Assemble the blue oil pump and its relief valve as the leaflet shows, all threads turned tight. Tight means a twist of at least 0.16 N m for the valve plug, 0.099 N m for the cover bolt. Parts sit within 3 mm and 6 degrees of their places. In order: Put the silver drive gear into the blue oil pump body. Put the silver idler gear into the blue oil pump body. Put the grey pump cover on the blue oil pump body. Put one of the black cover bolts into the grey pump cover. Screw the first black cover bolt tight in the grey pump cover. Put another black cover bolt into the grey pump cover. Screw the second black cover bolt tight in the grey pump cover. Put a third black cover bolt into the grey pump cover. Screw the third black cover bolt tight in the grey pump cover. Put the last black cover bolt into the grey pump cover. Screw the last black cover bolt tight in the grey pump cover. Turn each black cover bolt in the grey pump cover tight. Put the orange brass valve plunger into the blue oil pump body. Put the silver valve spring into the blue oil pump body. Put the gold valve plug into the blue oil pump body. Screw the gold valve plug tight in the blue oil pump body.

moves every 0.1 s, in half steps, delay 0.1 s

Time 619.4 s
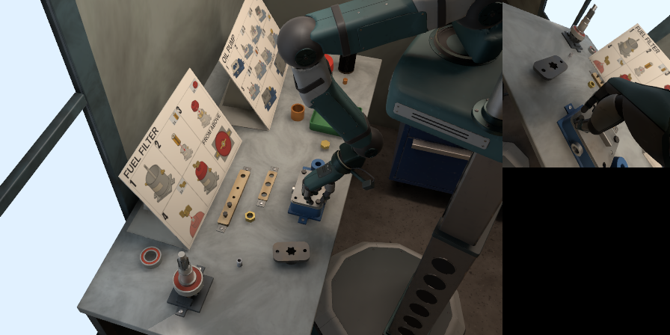C550 R542784452500600500401500489008t513528625i515561626m507543574e526655454

R528500494t504505499
R523500512500504500500t501502499
R509500525500510500500t499500500
R500500531500514500500
R503500533500516500500
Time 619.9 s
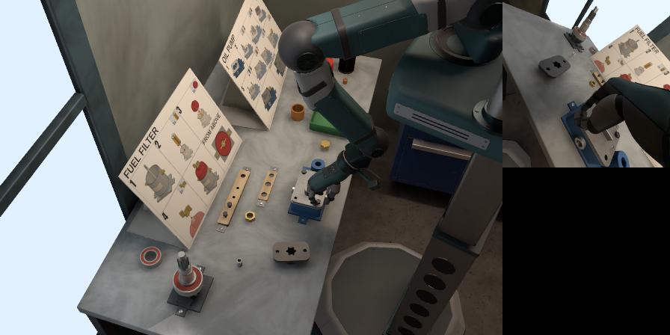C550 R545784455500600500400500493007t515532624i515566627m507544574e526657457

R505500525
Ri501495498
Ri500498499
Ri500501500
R497500501t500501500
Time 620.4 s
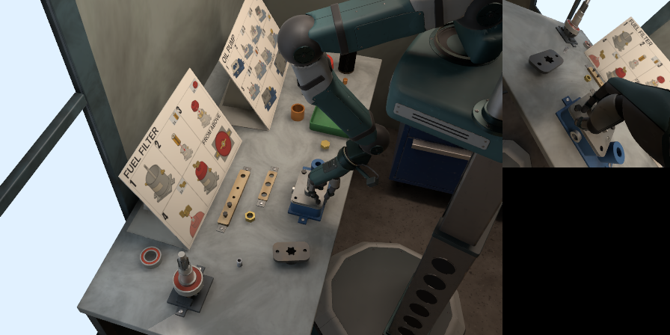C550 R546784458500600500400500498005t515532624i516560625m507544574e526658461

R483500502t501507498i501495499m500500499
R471500496t501516495i502486495m500500497
R476500472500488500500t500499500i500501500m499500500
R495500448500478500500t500503499i500498499m499500500
R516500456500482500500t505510497i501493498m500500497
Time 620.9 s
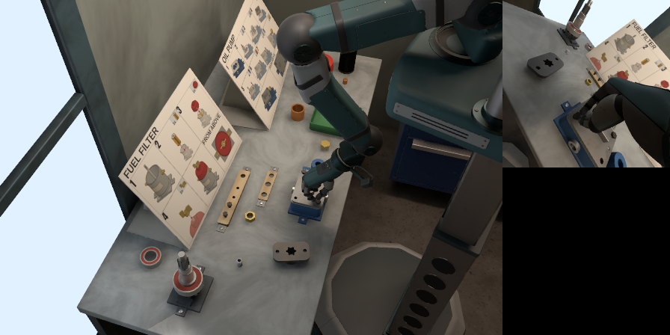C550 R542784453500600500400500490000t504536622i516556624m506544573e526655455

R529502483500494500500t512515496i502488495m500500497
R518506523500512500500i501492497m500500497
R503504551498522499500t505491504i498510504m500499503
R482500543499518502500t505492503
R469504513499506502500t505494502i497515505
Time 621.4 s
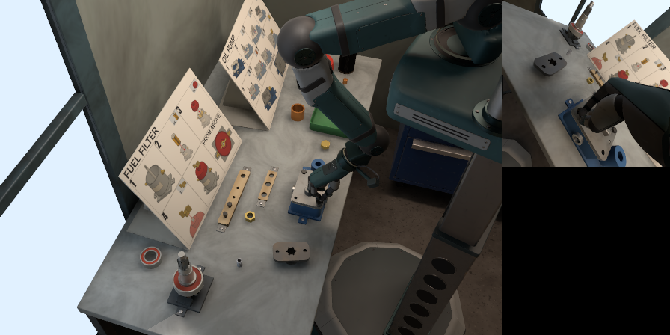C550 R545783458500600500400500497000t513536624i517550622m506543573e526656461

R474506473500490500500i498514504m500501502
R495502448501478498500i499504501
R518498460500482500500i500499500
R529498488499494502500t505507499
R522500527500510500500t501503499
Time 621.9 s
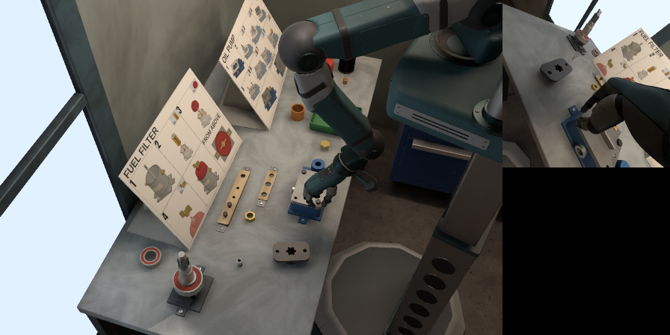C550 R545784451500600500401500488004t515533624i515560626m506544574e526656453

R503500551500522500500t500501500
R483500541500518500500
R474500516500506500500i500494498
R479500476500490500500i500498499
R497500449500478500500
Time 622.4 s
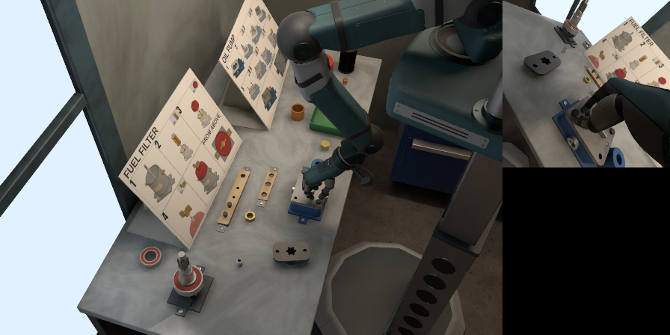C550 R542784456500600500400500495003t512533625i516559625m506544574e525655459

R518500457500482500500t503501500
R527498487t506505499i500501500
R522500527500512500500
R505500552500522500500t500501500
R483500541500518500500
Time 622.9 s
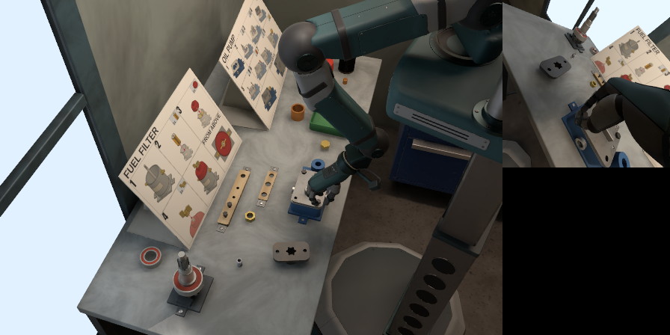C550 R545784455500600500400500495005t516534624i516565626m506544575e526657458

R474500516500506500500i500494499
R477500475500490500500
R495500448500478500500i500499500
R518500457500482500500
R529500488500494500500t507506499i500501500
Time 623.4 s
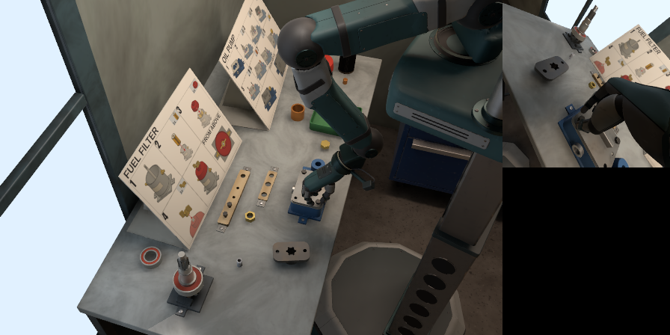C550 R543784451500600500401500488005t513531625i516559625m506544575e526656453

R524500528500512500500t503503499
R505500552500522500500t501501499
R483500541500518500500t499500500
R472500515500506500500i500494499
R477500475500488500500
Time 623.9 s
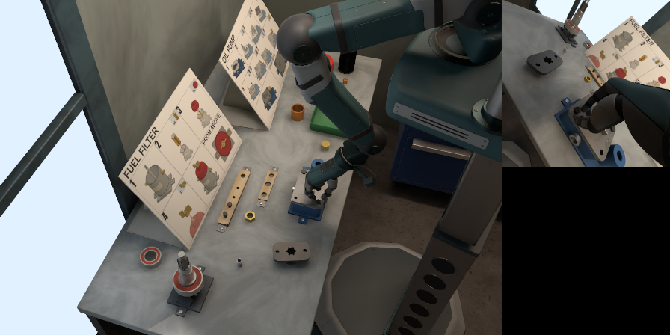C550 R543784458500600500400500498003t516534624i516561625m506544575e526657461

R495500448500478500500
R518500457500482500500
R529500488500494500500t506506499
R524500528500512500500
R506500553500522500500t501501500
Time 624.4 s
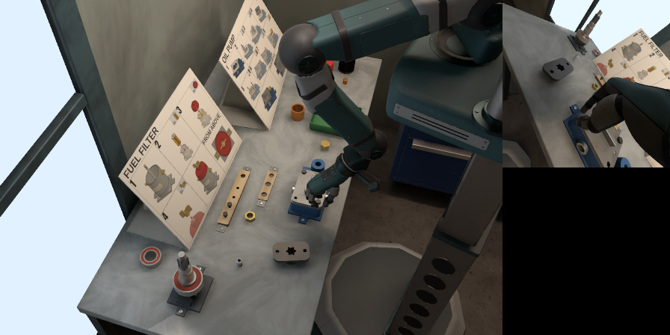C550 R546784452500600501401500488003t515534624i516559625m506544575e526656453

R483500541500518500500
R472500515500506500500
R477500475500490500500
R495500448500478500500
R518500457500482500500
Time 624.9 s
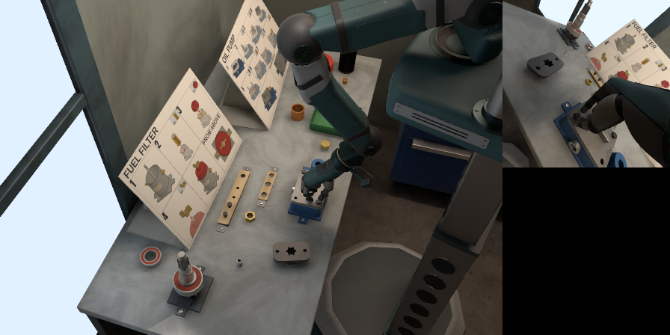C550 R542784453500600500400500491008t511529625i516560625m506544575e526655455

R529500488t505506499
R524500528500512500500
R505500552500522500500t500501500
R483500541500518500500
R472500515500506500500
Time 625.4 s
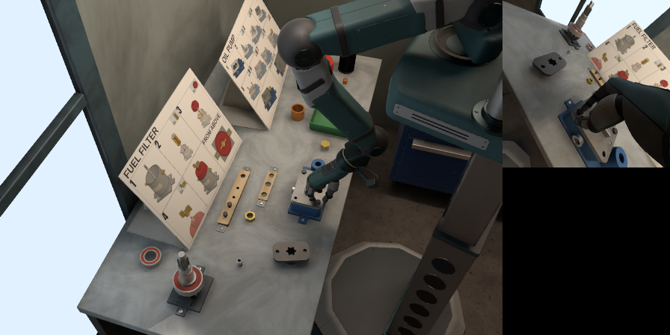C550 R544784458500600500400500497003t515534625i516561626m506544575e526657461

R477500475500490500500
R495500448500478500500
R518500457500482500500t503501500
R529500488500494500500t507506499
R524500528500512500500t503503499
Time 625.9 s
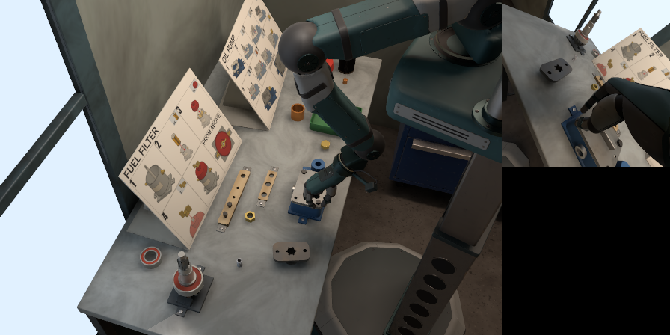C550 R545784451500600500401500487003t515533625i516560625m506544575e526657453

R506500553500522500500t500501500
R483500541500518500500t499500500
R472500515500506500500
R477500475500490500500
R495500448501478498500
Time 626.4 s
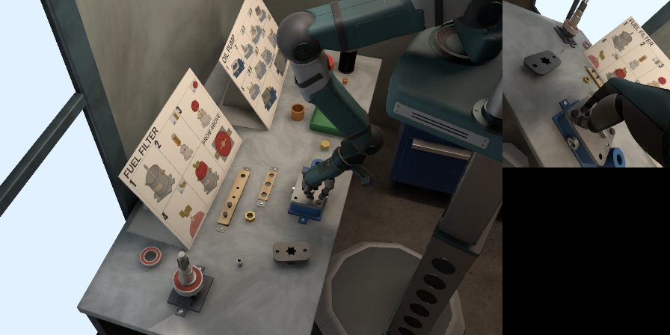C550 R542784456500600500400500495004t513533625i516560625m506544575e525655459

R518500457500482500500
R529500488t506506499
R525500526500510500500
R509500552500522500500t501501500
R502500544500520500500
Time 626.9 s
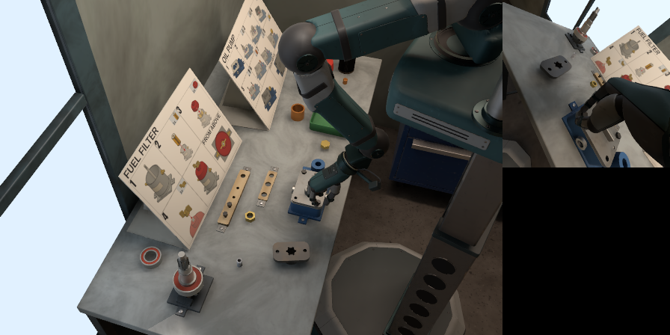C550 R545784455500600500400500494005t516534624i515565627m506544575e526657458

Rt499500500
hold
R500500500
R496500503
R481500502
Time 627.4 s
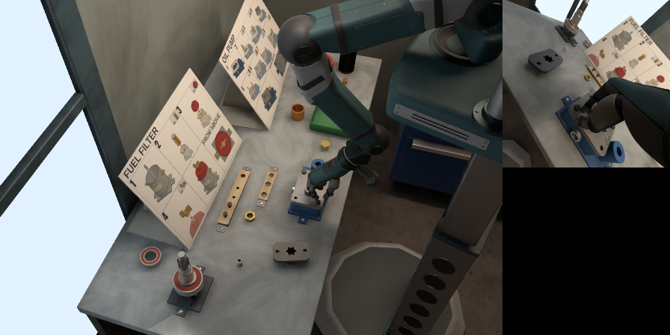C550 R546784458500600500400500498002t515534624i516560625m506544575e526658462

R470500493500498500500
R476500467500488500500
R494500447500478500500
R518500457500482500500t503501500
R530500486t507505499
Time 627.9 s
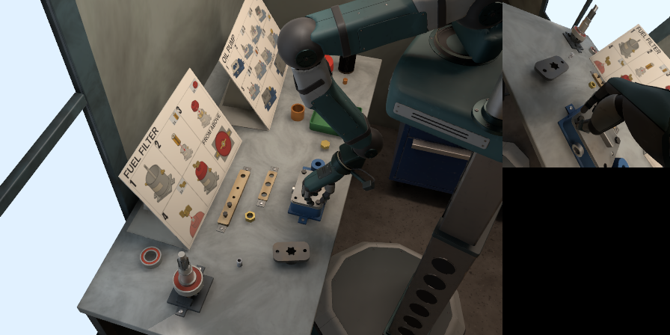C550 R543784451500600500401500488005t513531625i516560625m506544575e526656453

R525500526500510500500t503504499
R505500552500522500500t501501500
R482500543500520500500
R472502515500506500500t499500500
R477500475500490500500
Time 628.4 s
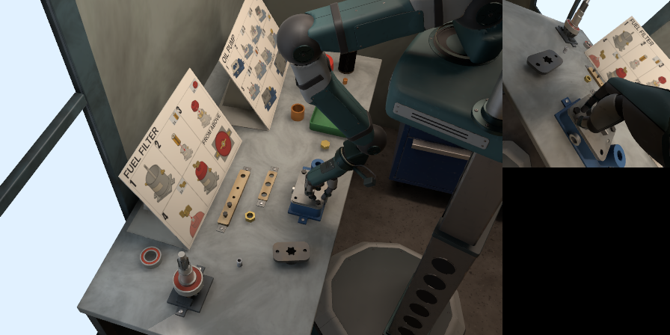C550 R542784458500600500400500498003t516534624i516560626m506544575e526656461

R495500448500478500500
R519500458500482500500t503501500
R529500488500494500500t508506500
R524500528500512500500t503503500
R505500552500522500500
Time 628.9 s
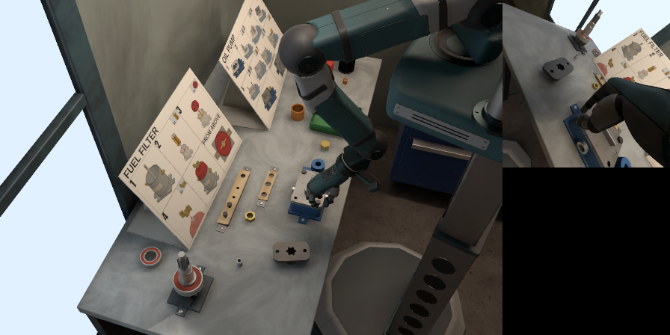C550 R546784452500600500401500488003t516534625i516560625m506544575e526657453

R484500539500518500500t499500500
R472502515500506500500
R477500488500494500500
R491500473500488500500
R500500469500486500500
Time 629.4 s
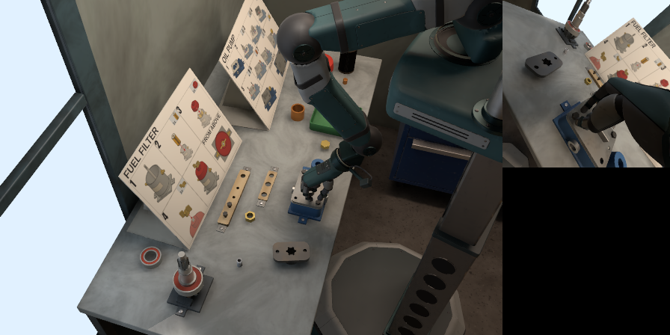C550 R542784455500600500400500494005t510531625i516560625m506544575e526655458

R502500470500488500500t506503499
R516500479500492500500t508506499
R529500492
R525500513500504500500
R509500527500512500500t499500500
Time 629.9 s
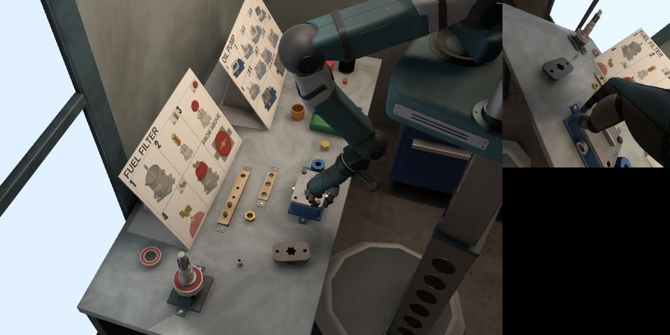C550 R546785451500600500401500488002t517534624i516560625m506544575e526657453

R499500533500516500500
R500502534500514500500
R488502523i500495499
R474500507i500495499
R475500487501496498500
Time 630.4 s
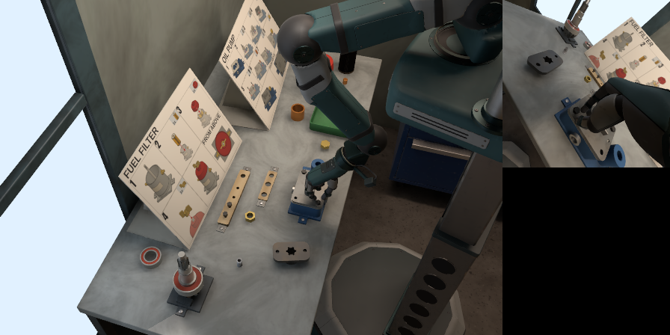C550 R543784458499600500400499497002t516534624i516559625m506544575e526656461

R491500475501490498500i500501500
R500500469500486500500i500501500
R503502468500488500500
R516502479499492502500t507504500
R529502492
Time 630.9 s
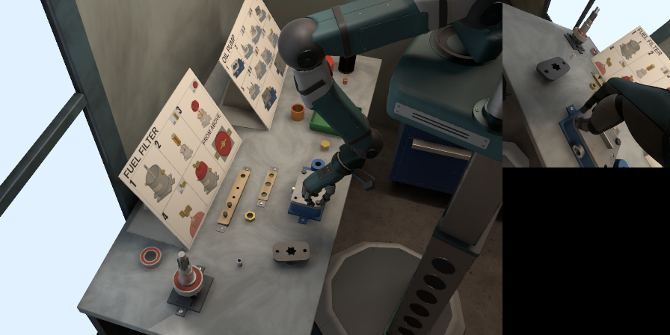C550 R542784452500600500401500488006t514531625i516559625m506544575e526655454

R525500513500504500500
R509500527500510500500t499500500
R500500531500514500500
R500502534499514497500
R487504525499510497500
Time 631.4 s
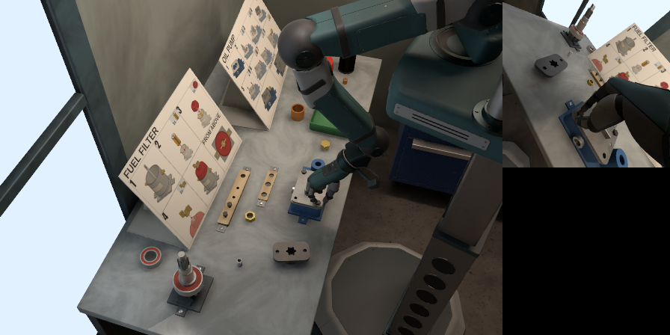C550 R545784456500600500400500496004t516534625i516562626m506544575e526657459

R473504509i500497500
R475502487500494500500i500499500
R491500473500488500500
R500500469500486500500
R504500471500488500500
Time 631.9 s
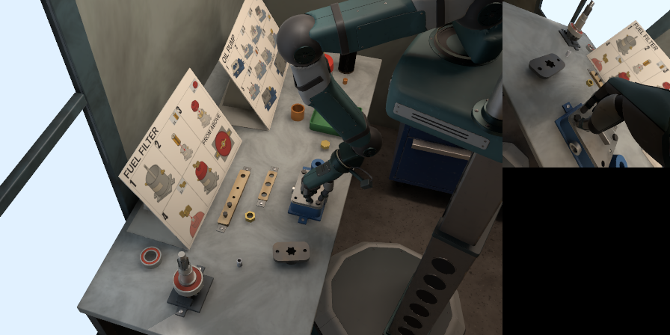C550 R542784454500600500400500491006t510530625i516559625m506544575e526655456

R516502479500492500500t507505499
R528502494t506506499
R523500512499504502500t502502499
R509500525499510502500t499500500
R500500531500514500500
